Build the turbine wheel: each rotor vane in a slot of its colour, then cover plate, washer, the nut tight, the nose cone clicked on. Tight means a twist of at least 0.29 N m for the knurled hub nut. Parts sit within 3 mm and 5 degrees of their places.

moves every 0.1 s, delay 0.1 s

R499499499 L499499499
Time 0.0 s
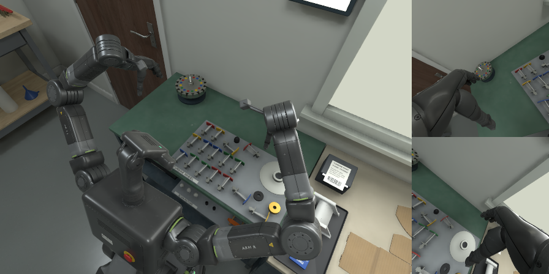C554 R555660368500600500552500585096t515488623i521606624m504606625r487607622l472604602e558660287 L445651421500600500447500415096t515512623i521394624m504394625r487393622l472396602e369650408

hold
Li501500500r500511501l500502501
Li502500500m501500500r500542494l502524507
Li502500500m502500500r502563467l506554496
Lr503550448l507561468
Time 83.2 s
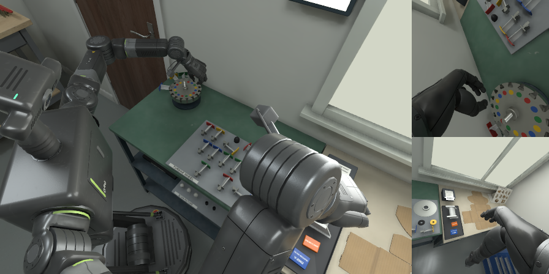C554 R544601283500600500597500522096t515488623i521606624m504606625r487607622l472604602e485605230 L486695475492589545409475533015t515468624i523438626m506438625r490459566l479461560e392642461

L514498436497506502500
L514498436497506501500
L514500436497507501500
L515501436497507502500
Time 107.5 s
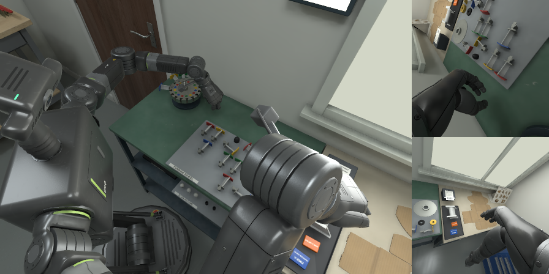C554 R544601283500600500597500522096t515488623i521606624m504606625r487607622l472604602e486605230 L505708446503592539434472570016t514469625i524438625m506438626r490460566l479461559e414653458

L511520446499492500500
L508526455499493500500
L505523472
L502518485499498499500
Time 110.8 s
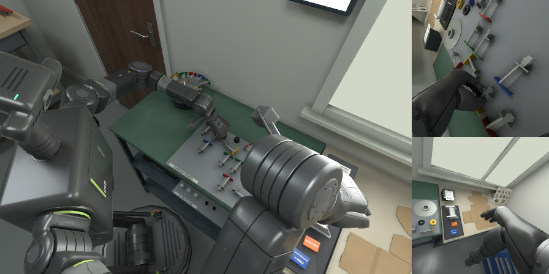C554 R544601283500600500597500522096t515488623i521606624m504606625r487607622l472604602e485605230 L511730419498593537425474561001t515460624i524444626m506444626r490460563l479461557e426665451

L500492500r500500497l500500498
L499483500
L498472502500501500500t501484494r500499497l500500498
L497464507500503500500
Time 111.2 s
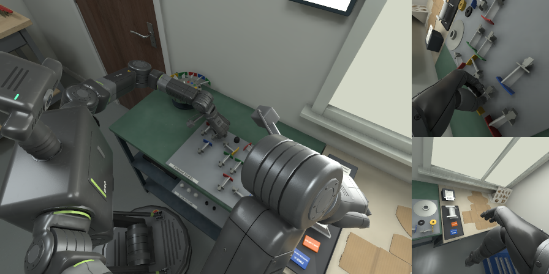C554 R545602283500600500597500522096t515488623i521606624m504606625r487607622l472604602e485605230 L511725420498593537425474561001t515460624i524444626m506444626r490460560l479460554e426664451

L495460520500507500500r500499497l500499498
L492461535500511500500
L489468549500516500500
L486479558500519500500r500499499l500499499
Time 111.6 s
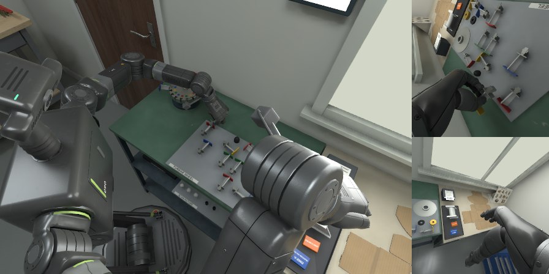C554 R544601283500600500597500522096t515488623i521606624m504606625r487607622l472604602e485605230 L509710430503593537433474570001t515460624i524444626m506444626r490459557l478459552e421656455

L486488564500521500500
L486496564500521500500e488491505
L486498564500521500500r499499499
L486498564500521500500
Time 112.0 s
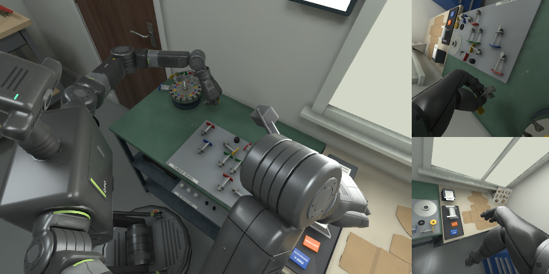C554 R544602283500600500597500522096t515488623i521606624m504606625r487607622l472604602e485605230 L503706457514593534456474586001t515460624i524444626m506444626r490458556l478458551e413651459

L486498562500521500500
L487499558501520500500
L489501546501516500500
L493505532501512501500
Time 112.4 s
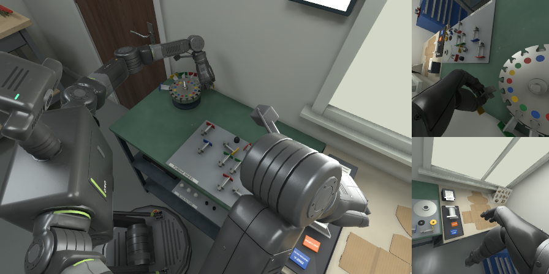C554 R544601283500600500597500522096t515488623i521606624m504606625r487607622l472604602e486605230 L498706483523593528483475595001t515460624i524444626m506444626r489458556l478458551e417651458

L496508517
L498508506502503500500
L498505501502501500500
hold
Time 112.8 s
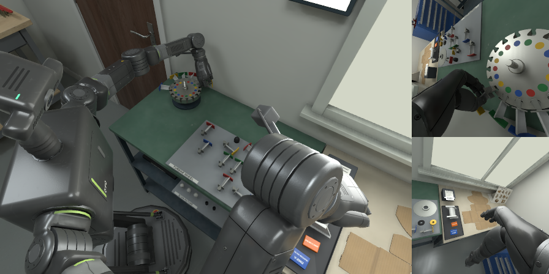C554 R545602283500600500597500522096t515488623i521606624m504606625r487607622l472604602e485605230 L496710490525593527491475596001t515460624i524444626m506444626r489458556l478458551e425652455

L499499498
hold
hold
hold
hold
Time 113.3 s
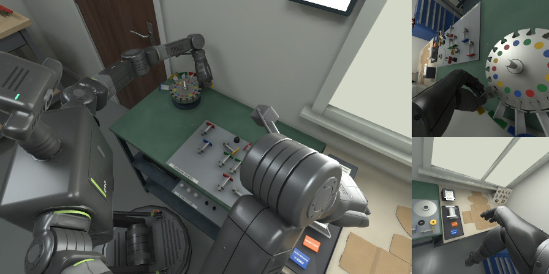C554 R544601283500600500597500522096t515488623i521606624m504606625r487607622l472604602e485605230 L496710489525593527491474596001t515460624i524444626m506444626r489458556l478458551e425652455

L500497499
L500497498
hold
hold
Lt500485495r500499500
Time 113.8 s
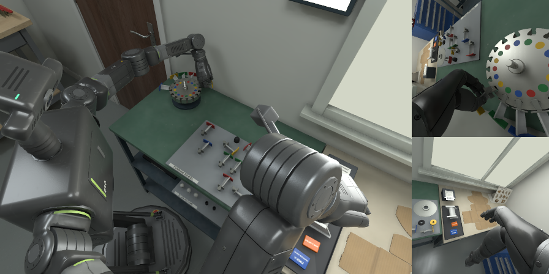C554 R544601283500600500597500522096t515488623i521606624m504606625r487607622l472604602e485605230 L496710489525593527491474596001t515460624i524444626m506444626r489458556l478458551e425652455

hold
L499499499501501500500
L499500499502502500500
L499500498502503500500
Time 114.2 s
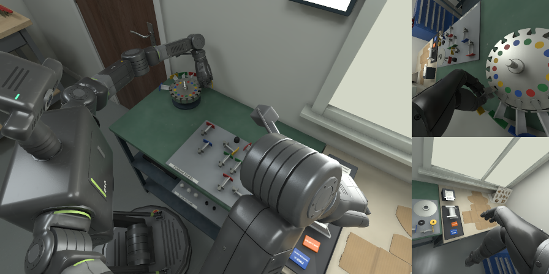C554 R544601283500600500597500522096t515488623i521606624m504606625r487607622l472604602e485605230 L496710489525593528492473596001t515460625i524445626m506445626r490457556l478458551e425652455

L500501498
L500501499
L499501499
hold
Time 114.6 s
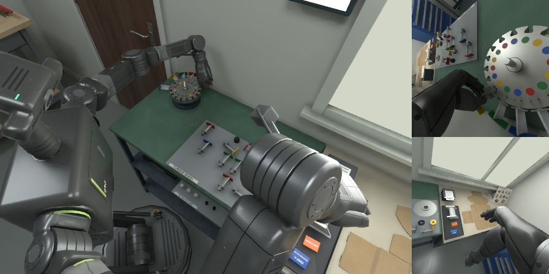C554 R544601283500600500597500522096t515488623i521606624m504606625r487607622l472604602e485605230 L496712489526592528494472596001t515460625i524445626m506445626r490457556l478458551e425653455

L499499499
L499500499
L498501498
hold
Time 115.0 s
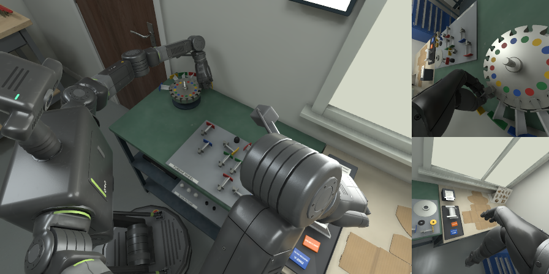C554 R544601283500600500597500522096t515488623i521606624m504606625r487607622l472604602e485605230 L496712489526592528494472596001t515460625i524445626m506445626r490457556l478458551e425653455

L499499499
hold
hold
hold
L499500499501500499500
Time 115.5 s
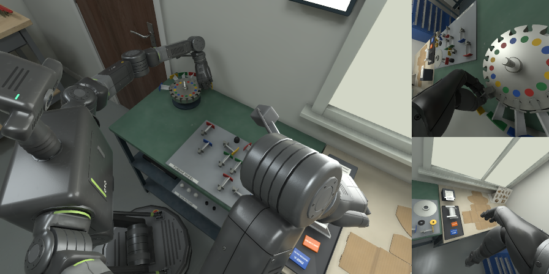C554 R544601283500600500597500522096t515488623i521606624m504606625r487607622l472604602e485605230 L496713489526592528494472596001t515460625i524445626m506445626r490457556l478458551e425653455

L499503498
L498506498502499500500
L499507498502499499500
L499506499502499499500
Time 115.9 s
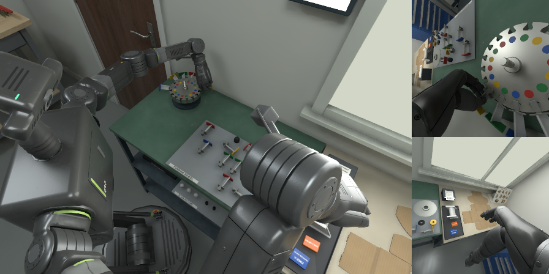C554 R544601283500600500597500522096t515488623i521606624m504606625r487607622l472604602e485605230 L496715489526592531493470595001t515460625i524445626m506445626r490457556l478458551e423654455

L499505499t500488496i499506498m500506497
L499502499501501500500t500496499i500502499m500502499
Lt500501500i500499500m500499500
Lt500501500i500498500m500499500
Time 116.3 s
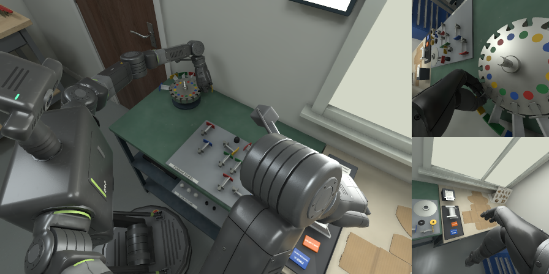C554 R544601283500600500597500522096t515488623i521606624m504606625r487607622l472604602e485605230 L496717489527591532493469595002t514461625i524445626m506444626r490457556l478458551e422655456

L499499499500499500500t500502500i500498500m500498500
Lt500502500i500497500m500498500
L499498499t500506500i500495500m500495500r500501501l500501501
Lt500506499r500500503l500500503
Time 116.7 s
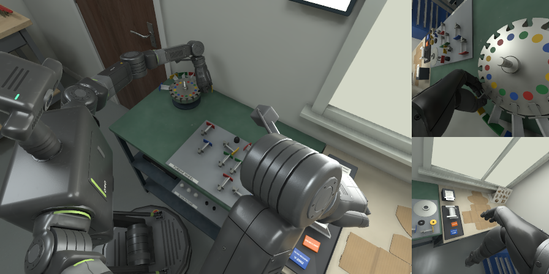C554 R544601283500600500597500522096t515488623i521606624m504606625r487607622l472604602e485605230 L496718489526591532493469595007t514464625i524442626m506442626r490457556l478458551e422655456

Lt501504499r500501504l500501504
Lr500503505l501503504
L499495499m500500499r500502505l501502504
L499488499r500501505l501501504e498492502
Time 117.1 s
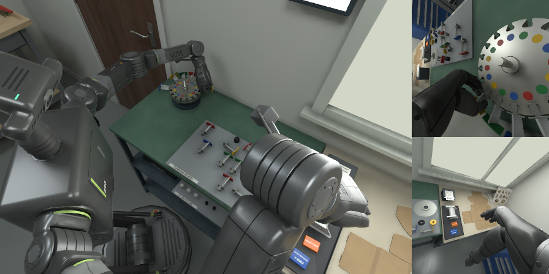C554 R544601283500600500597500522096t515488623i521606624m504606625r487607622l472604602e486605230 L496717489526591532493469595016t515469624i524438626m506438626r490460561l478461556e422655456

L499481498
L500477497
L501480490500502500500r500500501
L504487479500504500500
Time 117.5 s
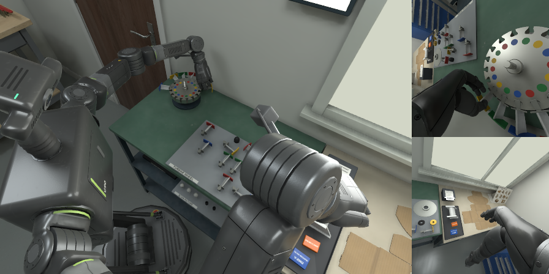C554 R544601283500600500597500522096t515488623i521606624m504606625r487607622l472604602e485605230 L496710488527591532493469595015t515469624i524438626m506438625r490460565l479461559e421652457

L507494464500506501500
L510497451499507501500
L513498442499509501500
L514498437499510501500e505502498
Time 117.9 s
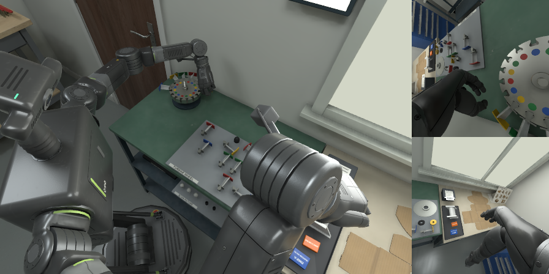C554 R544601283500600500597500522096t515488623i521606624m504606625r487607622l472604602e485605230 L500708472528591529502469595015t515469624i524438626m506438625r490460566l479461559e418652457

L514498435499510501500
L513498436499510501500
L514499436499511501500
L513499436499511501500
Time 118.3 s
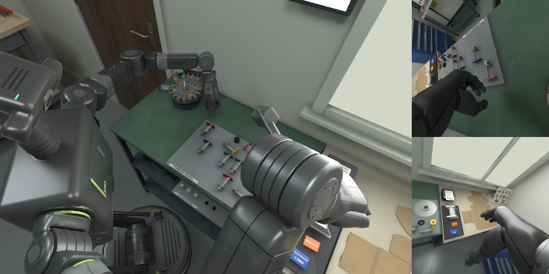C554 R545601283500600500597500522096t515488623i521606624m504606625r487607622l472604602e486605230 L507708445531592524517470594015t515469624i524438626m506438625r490460566l479461559e422653456

L514498435499511501500e527504487
L514498436499510501500
L514498437499510501500
L513499436499510501500
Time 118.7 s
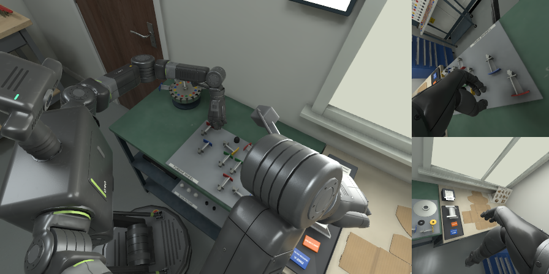C554 R544601283500600500597500522096t515488623i521606624m504606625r487607622l472604602e485605230 L513708418532593518531471591015t515469624i524438626m506438625r490460566l479461559e434656450

L514499436500510501500
L514499436500511501500
L514499437500511501500e537501466
L513498437499510501500e536499463
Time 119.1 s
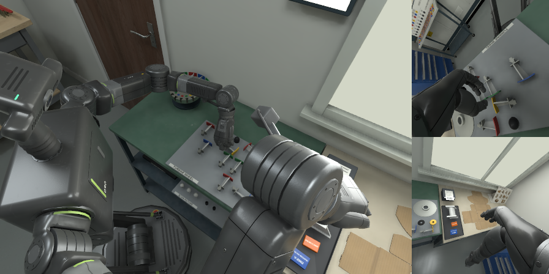C554 R545602283500600500597500522096t515488623i521606624m504606625r487607622l472604602e485605230 L520708390533594513546472584015t515469624i524438626m506438625r490460566l479461559e449659439

L513498436499510501500e534499459
L513499436500510501500
L513504438500510500500
L513510442500510500500
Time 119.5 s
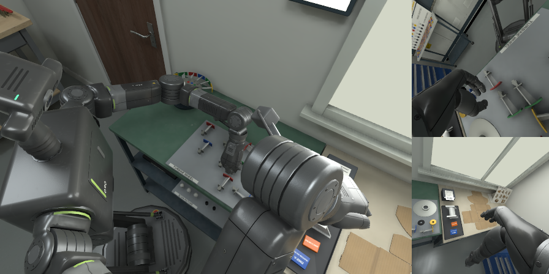C554 R545602283500600500597500522096t515488623i521606624m504606625r487607622l472604602e485605230 L526708363532594508558474577015t515469624i524438626m506438625r490460566l479461559e464659422

L511518452500508500500
L507524465500506500500
L503525481499503500500
L500520493
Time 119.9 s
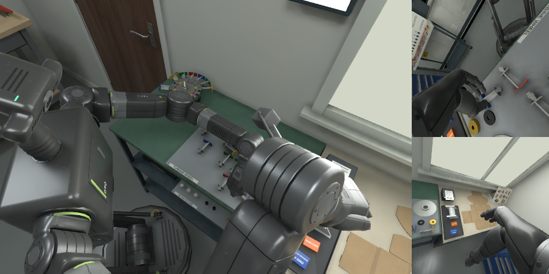C554 R545602282500600500597500522096t515488623i521606624m504606625r487607622l472604602e485605230 L531717344532595505567474570015t515469624i524438626m506438625r490460566l479461559e472661402

L499512499
hold
L499500501
hold
